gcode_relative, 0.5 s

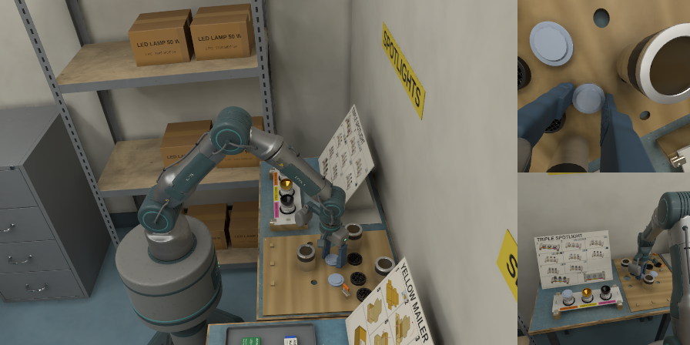R 560 -91 13, -7 7 -99, -66 75 10, 48. Base. Camera 389 -1159 1183, -2 80 -60, 99 -5 -10

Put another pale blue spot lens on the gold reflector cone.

G91 G1 X0.9 Y0.4 Z17.6 A0.0 B0.0 C0.0 S43.8
